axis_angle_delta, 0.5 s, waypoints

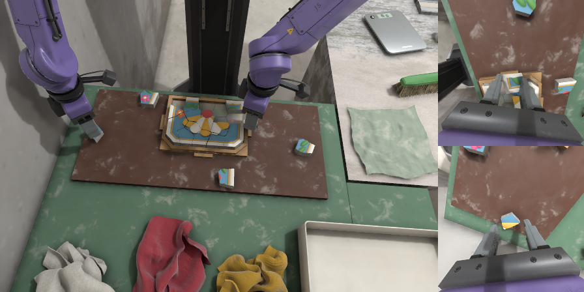R 482 -280 73, 0 1 -100, 81 59 0, 54. L 433 123 79, 0 0 -100, 95 -31 0, 39. Camera 859 32 704, -48 1 -88, -6 100 5

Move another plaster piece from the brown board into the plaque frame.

right position: 0.0 0.0 0.0; rotation: -0.88 0.04 0.47 0.2
left position: -4.4 -13.6 0.0; rotation: 0.00 0.08 -1.00 3.0; gripper: 3.0
